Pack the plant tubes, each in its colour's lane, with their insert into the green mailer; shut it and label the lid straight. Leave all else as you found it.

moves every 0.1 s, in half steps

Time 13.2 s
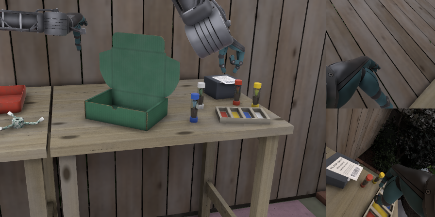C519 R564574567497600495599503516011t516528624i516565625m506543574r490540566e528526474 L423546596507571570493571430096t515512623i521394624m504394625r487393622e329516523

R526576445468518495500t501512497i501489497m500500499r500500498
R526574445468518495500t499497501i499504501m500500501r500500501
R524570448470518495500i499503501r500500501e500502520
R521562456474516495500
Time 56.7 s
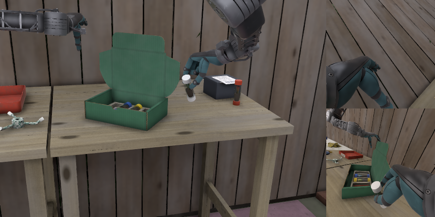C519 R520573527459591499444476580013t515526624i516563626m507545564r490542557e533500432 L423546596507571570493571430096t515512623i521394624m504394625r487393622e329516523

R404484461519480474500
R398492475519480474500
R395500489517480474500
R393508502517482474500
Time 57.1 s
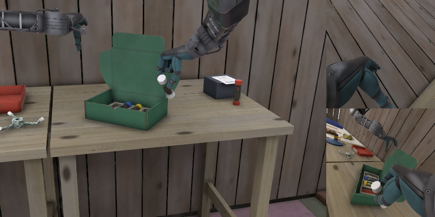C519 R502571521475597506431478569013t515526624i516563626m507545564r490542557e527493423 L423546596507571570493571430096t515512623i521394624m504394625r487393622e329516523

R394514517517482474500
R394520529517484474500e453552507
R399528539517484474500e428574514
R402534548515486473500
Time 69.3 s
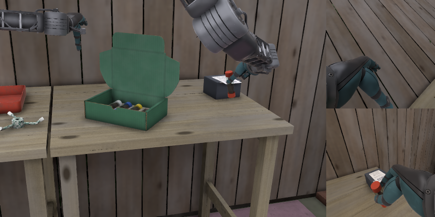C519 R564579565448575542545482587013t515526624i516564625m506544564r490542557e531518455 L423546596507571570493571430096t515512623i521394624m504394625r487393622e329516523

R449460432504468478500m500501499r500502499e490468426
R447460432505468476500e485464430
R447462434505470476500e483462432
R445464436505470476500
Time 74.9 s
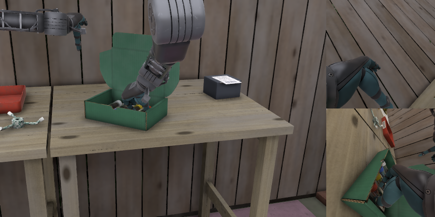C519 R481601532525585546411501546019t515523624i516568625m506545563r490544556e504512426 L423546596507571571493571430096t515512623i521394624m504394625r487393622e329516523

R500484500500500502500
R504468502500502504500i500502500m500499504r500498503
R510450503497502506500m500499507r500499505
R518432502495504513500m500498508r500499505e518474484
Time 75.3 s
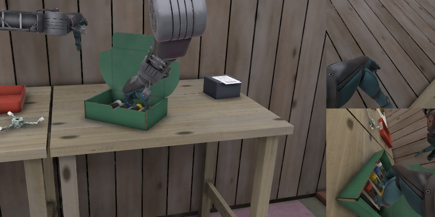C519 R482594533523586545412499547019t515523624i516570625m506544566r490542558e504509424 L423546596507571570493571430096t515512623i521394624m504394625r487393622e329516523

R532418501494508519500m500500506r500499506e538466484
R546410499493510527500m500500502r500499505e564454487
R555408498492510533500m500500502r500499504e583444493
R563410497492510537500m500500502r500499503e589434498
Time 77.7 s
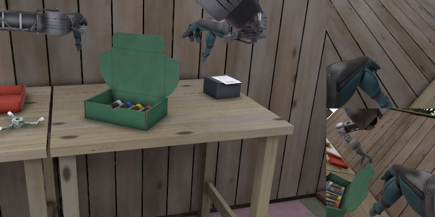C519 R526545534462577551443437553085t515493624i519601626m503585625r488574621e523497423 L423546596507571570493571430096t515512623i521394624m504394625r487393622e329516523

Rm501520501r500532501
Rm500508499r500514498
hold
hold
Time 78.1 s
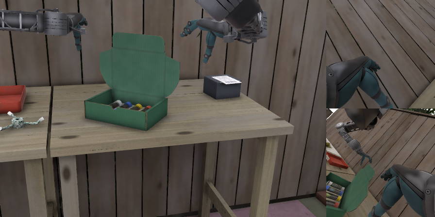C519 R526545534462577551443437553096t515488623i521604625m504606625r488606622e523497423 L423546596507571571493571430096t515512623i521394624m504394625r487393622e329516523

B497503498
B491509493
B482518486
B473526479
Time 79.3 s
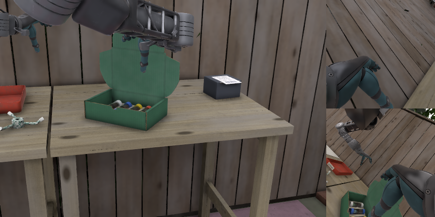C519 R476545499474577557455437564096t515488623i521604625m504606625r488607622e451497391 L389546581521571568479571433096t515512623i521394624m504394625r487393622e282516530

B465523477
B475516483
B485509490
B494503496
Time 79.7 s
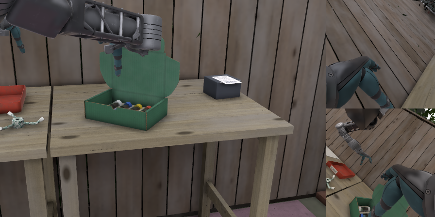C519 R463545490477577559459437566096t515488623i521604625m504606625r488607622e431497384 L380546577525571566475571434096t515512623i521394624m504394625r487393622e271516532

hold
hold
hold
hold
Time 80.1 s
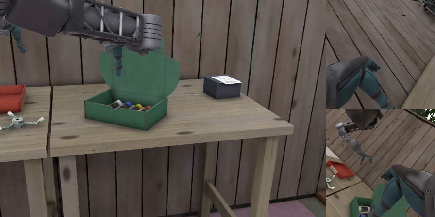C519 R463544490477577559458437566096t515488623i521604625m504606625r488607622e432497384 L380546577525571566475571434096t515512623i521394624m504394625r487393622e271516532

hold
hold
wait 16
R498494502498504502500t500506502i500497501m500496500r500496500 L512504499496502498500t500497501i500503501m500504500r500504500
R493488505496508504500t500518502i500488501m500488500r500488500 L528508501489502495500t500489501i500512501m500512500r500512500
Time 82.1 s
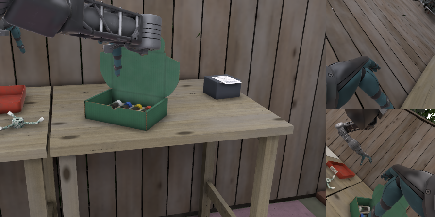C519 R463544490477578559459437566096t515488623i521604625m504606625r488607622e431497384 L380546577525571566475571434096t515512623i521394624m504394625r487393622e271517532

R492482517491516505500t500517501m500488500 L550514501481504492500t500488501m500512500r500512500
R497478532489522507500t500512500i500490499m500488500r500489500 L566520501473506489500t500487500i500512500m500512500r500512500
R506474553487526511500t500508499i500492499m500488500r500489500 L576522504467508486500t500489500i500510500m500512500r500512500
R518474570487528513500t500513500i500490500m500488500r500489500e554478504 L580522505466510484500t500488500i500512500m500512500r500512500
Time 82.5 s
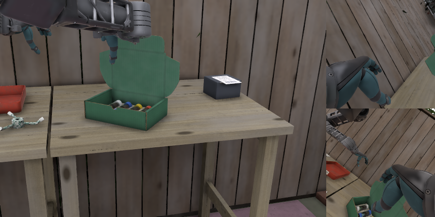C519 R463540497481581555473442577068t515506624i521589625m504590625r488592622e432494382 L394551577534579551477559423071t515496624i521410625m504410625r488409622e280523530

R527478587489528513500t500514500i500488500m500488500r500489500e585474515 L580520505466510482500t500487500i500511500m500512500r500512500
R532482594491528511500t500512500i500488500m500488500r500489500e605470530 L574518504466508484500t500488500i500511500m500512500r500512500
R533488588493524511500t500509500i500488500m500488500r500488500e606468540 L562512505467508486500t500490500i500512500m500512500r500512500
R530492576495520510500t500498500i500499500m500499500r500492500 L552510506473508487500t500491500i500511500m500511500r500510500
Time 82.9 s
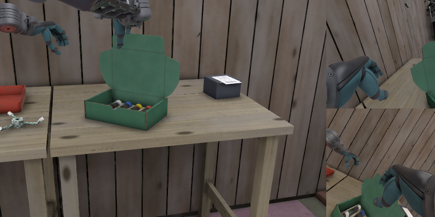C519 R468536515484584552493447584039t515521624i521575626m504575625r488577622e452488388 L410555577546584528478542412042t515482624i521424626m504425625r488425622e291530531

R529494570495518510500t500503499i500497499m500499499r500493500e581476547 L544510505475506487500t500492500i500506500m500505500r500505500
R527496565495516510500t500503500i500495500m500495500r500495500e567488548 L540510504477506489500t500497500i500503500m500503500r500503500
R528496561495516508500t500503500i500495500m500495500e551502548 L540508504477506489500t500501500
R526498559497516508500t500503500i500496500m500496500e533520546 L538508504479506490500t500494498i500506499m500503499
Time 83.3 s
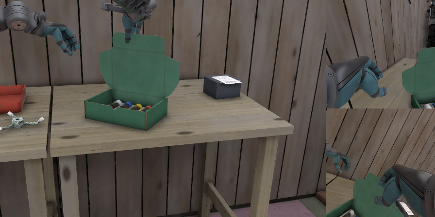C519 R474536529485585550507450586031t515524624i521570625m504571625r488570622e466485398 L419556578555583511477528407030t515477625i521431626m504431625r488431622e297533535

R523496563497516510500e515548546 L538510504477506489500t500497499i500502499m500501499
R525498567497518512500t500507499i500497499m500499500e500574552 L542512505475506489500t501489498i500506499m500503499
R527498569497522512500t500499500i501500500m500500501 L544512507475506489500t500502501i500497501m500499501
R527498569497524512500t500503500i500498500m500499500 L546512505473508487500i500497501m500499501
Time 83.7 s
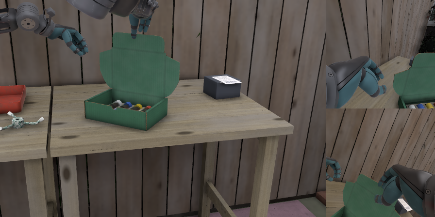C519 R479535543485585550522453586026t515528624i521567625m504570625r488569622e467499409 L428559578562579495475514404020t516470623i521436625m504433625r488431622e303535540

R523500567496526514500t500498501i500502501m500501500 L546514503473508487500t499505501
R516500552497520512500t500503500i500499500m500499500 L538512504479506490500
R511500531497514506500t500498500i500501500m500499500 L526508503485502492500
R507500511500508502500
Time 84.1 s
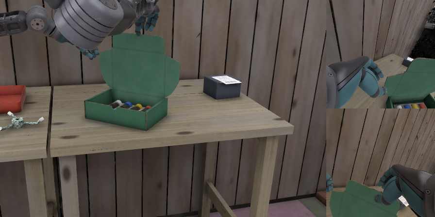C519 R483535554485585550537458583026t515527624i521568625m504569625r488569622e463512421 L437560579567571480471501404027t515474624i521432626m504432625r488431622e308536545

Rt500498500
R498502500500500500500 L500498500
R500500500
hold
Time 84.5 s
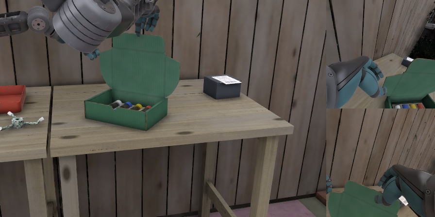C519 R483535554486585550539458582028t515525624i521568625m504569625r488569622e462513422 L437561579568571480471500404028t515475624i521432626m504432625r488431622e308536545

hold
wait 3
R500508504502500498500t500502500i500499500m500499500r500498500
R497516508504500498500t501506499i500497500m500498500
R495526511508500497500t500501500i500499500m500499500
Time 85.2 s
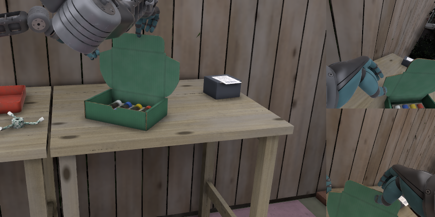C519 R483537555486584552538456581025t515527624i521568625m504568625r488568622e461514422 L437560578568571480471500404028t515475624i521432626m504432625r488431622e308536545

R495532513509500495500t500505499i500497499m500498499
R496530514509500495500t499500500i500499500m500499500
R497520512506500497500t500504499i500497499m500498499
R499510506t501507498i500496499m500498499
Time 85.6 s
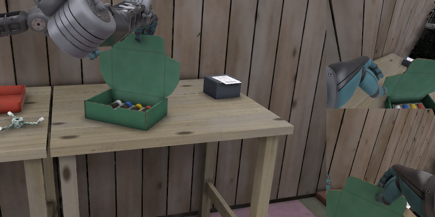C519 R482542558489582557537450579020t515530623i521565625m504566625r488567622e459517424 L437560579568571480471500404028t515475624i521432626m504432625r488431622e308536545

R498504502t500497501i500501501m500500501
Rm500501501
R500500500i500503501
Rt500503501i500495500m500495500r500494500
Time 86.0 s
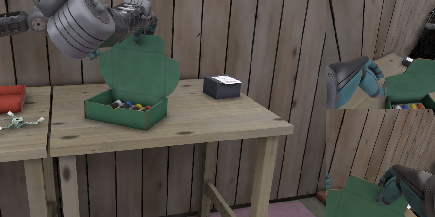C519 R482543558489582557537450579022t515529624i521566626m504566625r488567622e459517424 L437560578568571480471500404028t515475624i521432626m504432625r488431622e308536545

Rt500505500
Rt500506500m500495500r500494500
Rt500506500i500494500m500495500r500494499
Ri500495500m500495500r500494500
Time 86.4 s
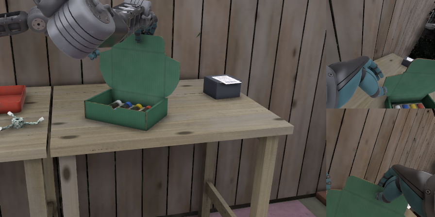C519 R482543558489582557537450579012t515533624i521561625m504561625r488561622e459517424 L437561578568571480471500404028t515475624i521432626m504432625r488431622e308536545

Rt500505500i500494500m500495500r500494500
Rt500505500i500494500m500495500r500495500
Rt500505500i500497500m500495500r500494500
Rt500502499m500497500r500495500
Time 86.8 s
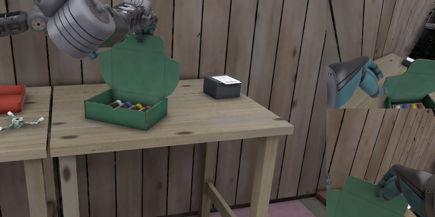C519 R482542558489581557537450579002t515537625i521556627m504554626r488553622e459517424 L437560579568571480471500404028t515475624i521432626m504432625r488431622e308536545

Rt501510497i499492497m500499499r500496500
Rt502518493i499488495m500497498
Rt502524490i499485494m500495497r500496498
R500500500502500498500i499486494
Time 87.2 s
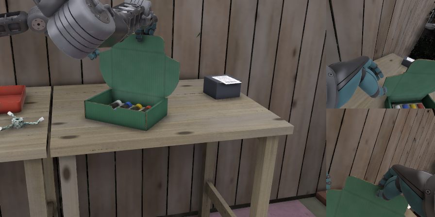C519 R482543558489582557537450579000t515539625i521554626m504553625r487551622e459517424 L437561578568571480471500404028t515475624i521432626m504432625r488431622e308536545

R498500498511500495500t502523490i498485494m501495497r501495498
R497502494519500492500
R495504489528500487500
R495504487534500484500
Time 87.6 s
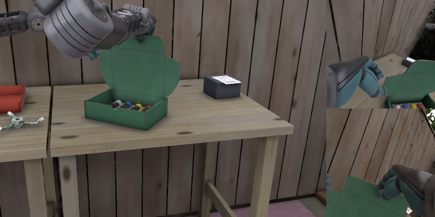C519 R481543557492577564534442574000t515540624i519555626m505552625r487550622e458516420 L437561578568571480471500404028t515475624i521432626m504432625r488431622e308536545

R494506485536500484500
R494508483536500484500
R492512481538502482500
R490516479538502482500i501483493m500495498
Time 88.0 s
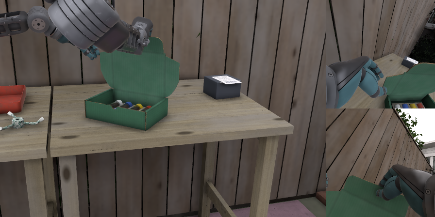C519 R480544554501556583525419554000t516540624i519556626m505553625r488550622e462511417 L437560578568571480471500404028t515475624i521432626m504432625r488431622e308536545

R488524479538500482500
R488528479536500484500
R488534483532500485500t499521491
R490538485525500489500
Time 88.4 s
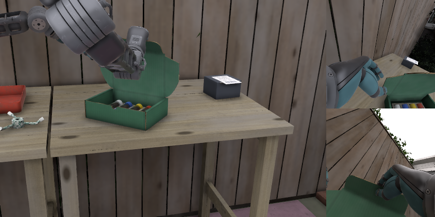C519 R478547550507532594514406531000t517541624i524554626m505553625r487551622e459514420 L437561578568571480471500404028t515475624i521432626m504432625r488431622e308536545

R491542491517500492500
R494544495t499519492r501493496
R496540498502500500500
R498532500i496487495r502491496
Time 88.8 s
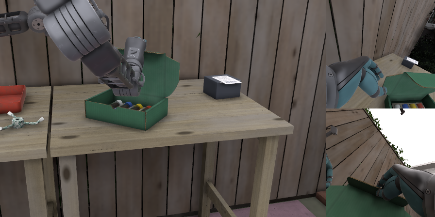C519 R477553548508523597510403522000t515540624i523552625m504553625r487553623e457518424 L437561579568571480471500404028t515475624i521432626m504432625r488431622e308536545

Rt501522490i496489495r502491496
hold
R500510500
hold
Rt502518493i500492497m500496498r501493497 L498500502
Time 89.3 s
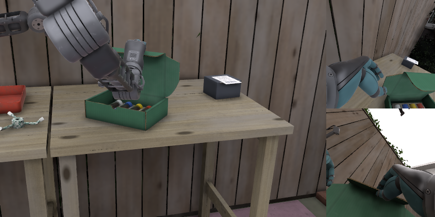C519 R477554548508522597510403522000t514539624i520551625m504553625r487554623e456519425 L437560579568571480471500404028t515475624i521432626m504432625r488431622e308536545

R500508500496500504500t501506498i500497499m500499499r500498499 L489502505e486496515
R502502500494500503500t500499500i500501500m500501500r500501500 L479500510e478494518
R502494502491500505500t500497500i500503500m500503500r500503500 L478498516e478494516
R502484502491498507500t500495500i499505500m500505500r500505500 L486498519502502500500e486496515
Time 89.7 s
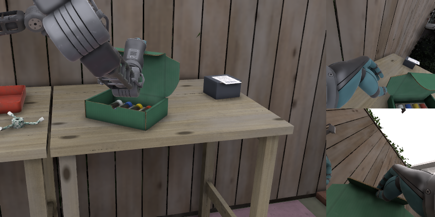C519 R477553548508526596511404525003t514537625i520555625m504556625r487557623e457518423 L434560581568571480471500404028t515475624i521432626m504432625r488431622e305535548

R502474502487498507500t500485500i500517500m500515500r499519500 L506498515502504500500
R502466502483500508500t500487500i500518499m500514500r500517498 L525498509
R500458496477502512500t501491500i501516498m500511500r501510498 L534500500500502498500
R497452490470502515500i501504499m500503500r501501499 L529502495
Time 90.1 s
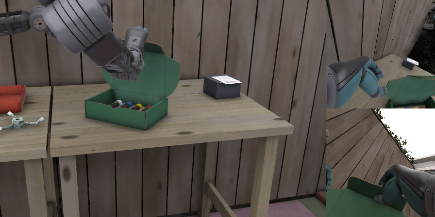C519 R477546548506540592518409538033t515524625i520574624m504571625r487572621e459513417 L438560582568571479469501405028t515475624i521432626m504432625r488431622e308536550

R491452487468502517500i501498501r501498500 L517502496
R491458487468504519500i501495501m500499500r500498500
R497470494470506519500m500499500
R500476500474508517500r500499500
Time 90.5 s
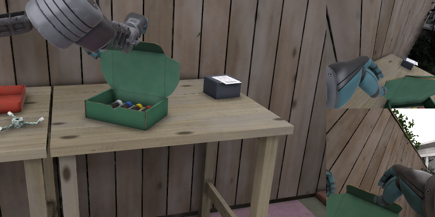C519 R476539545502560580530424557031t515524625i521570625m504570625r487570621e455509407 L440560582568571479469502405028t515475624i521432626m504432625r488431622e310536550

R510480501474508515500e381586517
R523482496472510519500e378590547
R541482492468512521500e425568562
R557480492465512522500
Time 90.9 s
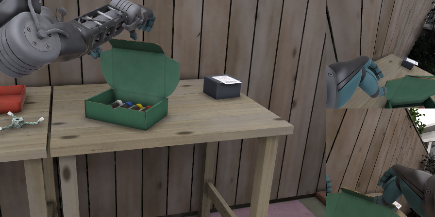C519 R482535544498576565544442568030t515524625i521569625m504569625r487570621e434525414 L439560582568571479469502405028t515475624i521432626m504432625r488431622e310536550

R573478492467508523500
R587478491469504525500
R598486489471502527500
R608494488473500529500
